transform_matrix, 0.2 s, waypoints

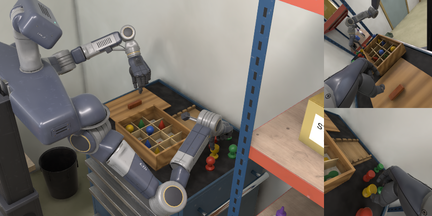R 575 -275 76, 9 4 -100, 93 35 10, 24, tips 15 20 125, 15 73 125, 6 44 74, -10 40 66, -21 39 60. L 532 153 128, 0 -3 -100, 22 97 -3, 18, tips 15 -24 124, 15 -70 125, 6 -43 74, -10 -40 66, -22 -39 59. Base. Camera -350 -1043 1090, 53 62 -58, 76 -65 0
right matrix: -0.351 0.932 0.091 0.575 0.936 0.349 0.039 -0.275 0.005 0.098 -0.995 0.076; gripper: 0.024; thumb: 0.015 0.020 0.125; index: 0.015 0.073 0.125; middle: 0.006 0.044 0.074; ring: -0.010 0.040 0.066; little: -0.021 0.039 0.060
left matrix: -0.975 0.224 -0.003 0.532 0.224 0.974 -0.030 0.153 -0.003 -0.030 -1.000 0.128; gripper: 0.018; thumb: 0.015 -0.024 0.124; index: 0.015 -0.070 0.125; middle: 0.006 -0.043 0.074; ring: -0.010 -0.040 0.066; little: -0.022 -0.039 0.059
base: 0.000 0.000 0.000

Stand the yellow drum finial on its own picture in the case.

right matrix: -0.346 0.934 0.093 0.575 0.938 0.344 0.037 -0.275 0.003 0.100 -0.995 0.075
left matrix: -0.975 0.223 -0.003 0.532 0.223 0.974 -0.031 0.153 -0.004 -0.031 -1.000 0.128; index: 0.015 -0.070 0.126; little: -0.021 -0.039 0.059
